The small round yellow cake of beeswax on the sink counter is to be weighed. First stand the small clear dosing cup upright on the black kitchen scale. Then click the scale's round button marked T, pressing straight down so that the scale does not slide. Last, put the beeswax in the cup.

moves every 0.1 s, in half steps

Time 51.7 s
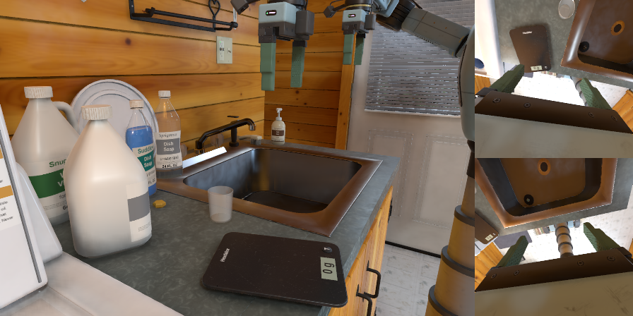C516 R579499480500600500554500584110e628456534 L520508397499600500554500584110e567455338

hold
L499500498
L496500493501498502500
L490502480503494501500
L484504468504490503500
L478508455505486502500e512522474
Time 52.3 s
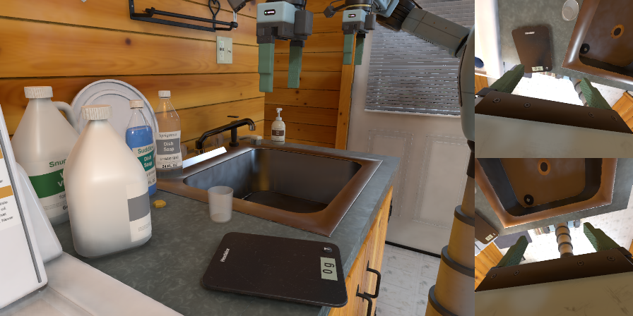C516 R579499480500600500554500584110e628456534 L518508393498600502550499586110e568457335

L475512445505484502500e515530468
L473518437508482503500e514538466
L471528434510480502500e515550463
L473540433509480500500e512560465
L475554437508482498500e507570470
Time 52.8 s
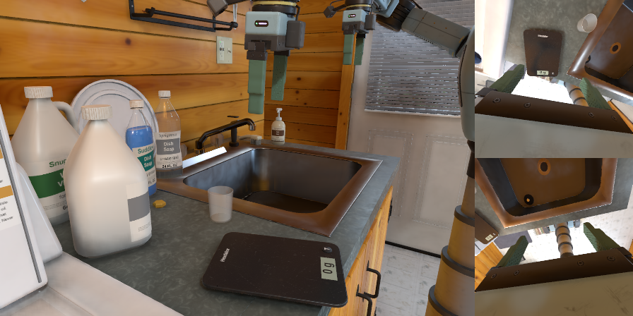C516 R579499480500600500554500584110e628456534 L511513378496600509537493593110e572469326

L475566445509482496500
L478576462511486495500e496582487
L480584479508490494500e488586495
L479590499507494492500e479592508
L479592521506498490500e473586522
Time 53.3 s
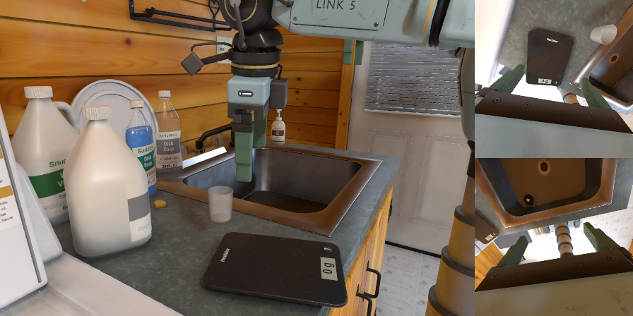C516 R579498480500600500554500584110e628456534 L504536367500598519523482596110e570492323

L480588541503502492500e463582539
L479578560501508493500e458572550
L480570577499512494500e455558558
L479556587496514497500e453546566
L477542592494516501500e453532571
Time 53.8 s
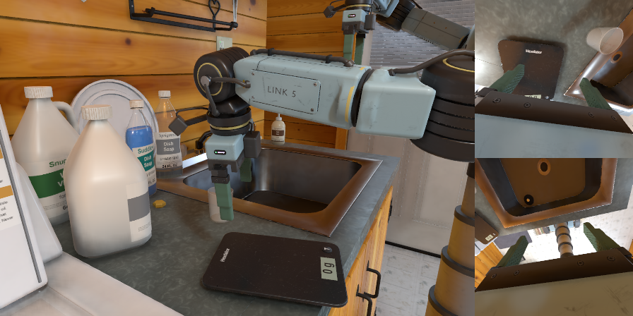C516 R579499480500600500554500584110e628456534 L498556384509598519529479593110e558511337

L478528594491518504500e453522575
L480514590489520505500e459514574
L480504586489520505500e463502572
L480494577488516508500e469490563
L482490567489514510500e474488555
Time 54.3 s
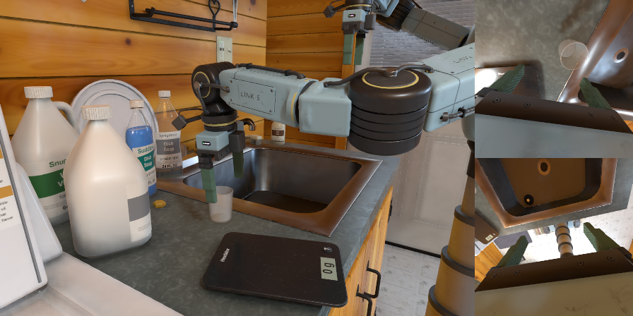C516 R579499480500600500554500584110e628456534 L493560408507599508545490589110e547513357

L485486555489514510500e481490547
L488486544491512509500e484488539
L491488531495508507500
L494492519497504504500
L498496510498502501500
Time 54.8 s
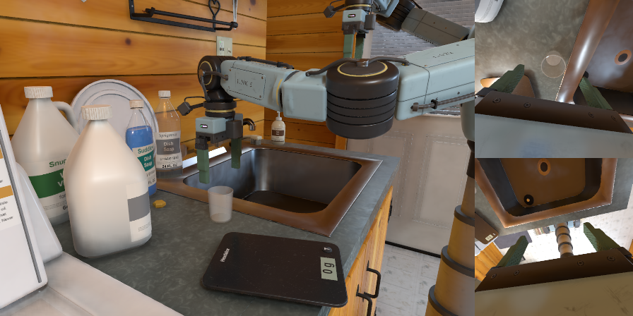C516 R579499480500600500554500584110e628456534 L490556419500600500553499585110e543510367

hold
hold
hold
L499520498500500500466
L497542499
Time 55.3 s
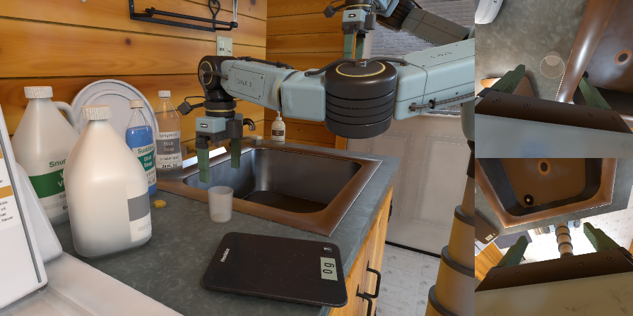C516 R579499480500600500554500584110e628456534 L490558419500600500554500584101e543511368

L497560499
L499564498
L500556500
L500538500
L500518500
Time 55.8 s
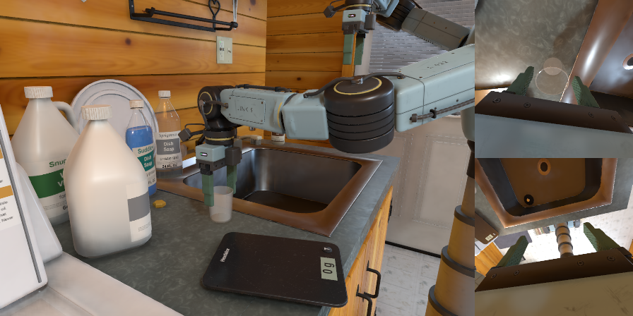C516 R579499480500600500554500584110e628456534 L489572419500600500554500584076e545516369

hold
hold
L500498500500500500486
hold
hold
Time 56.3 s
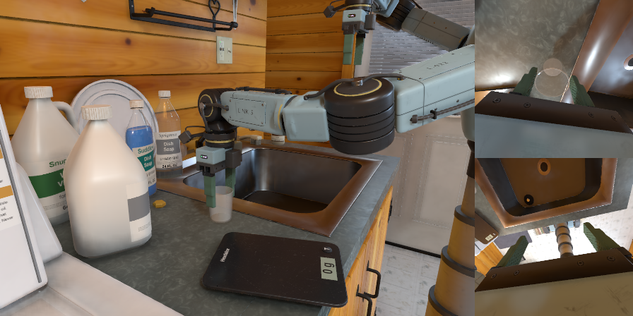C516 R579499480500600500554500584110e628456534 L489573419500600500554500584062e545517369

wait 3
L500502500500500500497
L500504500500500500496
hold
L500500500500500500497
hold
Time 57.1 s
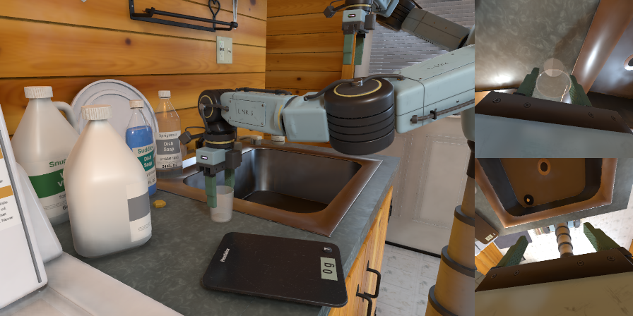C516 R579499480500600500554500584110e628456534 L489573419500600500554500584057e545517369

L500498500
L500484500
L499468498
L503456492
L505450488
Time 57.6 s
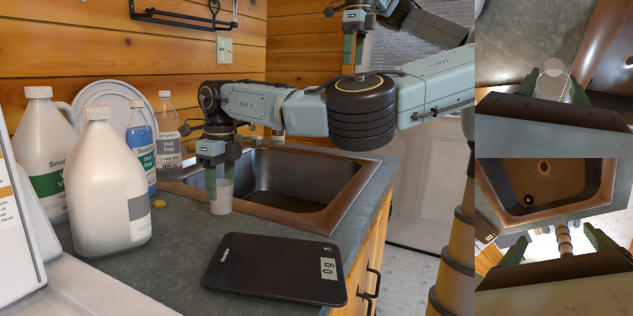C516 R579499480500600500554500584110e628456534 L490567418500600500554500584057e544515367

L507460487
L507476487
L504490491
hold
L500500500
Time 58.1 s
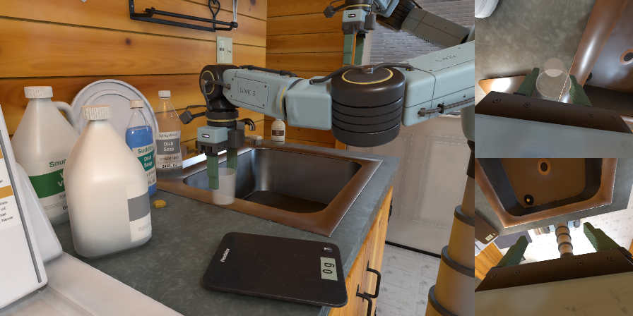C516 R579499480500600500554500584110e628456534 L491561415500600500554500584057e545512364

hold
L501500497
L508500480
L518500460e514490453
L531500433
L539498413
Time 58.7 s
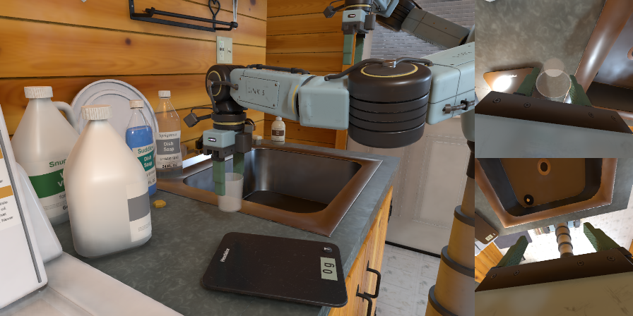C516 R579499480500600500554500584110e628456534 L496561405500600500554500584057e548511355

L544498404
L546500401
L546500401
L545500403
L541502412
